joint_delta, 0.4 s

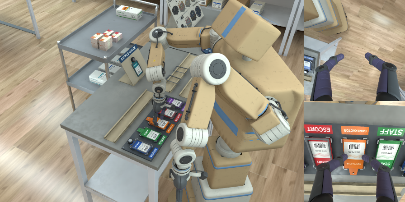R joints 81 31 -111 110 -68 -16 113, 308 -226 38, -1 1 -100, 59 80 0, 36, tips 0 -25 146, 0 27 146. L joints 139 -17 146 126 36 19 73, 324 332 226, 0 0 -100, 22 98 0, 53, tips 0 35 146, 0 -35 147. Torso joints 621. Base. Camera 492 925 1204, -9 -74 -66, -99 13 0

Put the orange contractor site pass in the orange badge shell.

R505493497515488478520485t500502500i500496499 L500500500500500500500499t500500500i500499500 B500500500
